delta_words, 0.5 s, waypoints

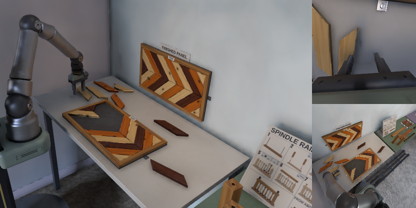R -429 843 1622, 0 100 0, -61 0 -79, 53. Base. Camera 888, 3 49 87, 100 -6 0

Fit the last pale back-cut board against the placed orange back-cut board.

R left 6 down 10 away 96 cw 16 B500500500
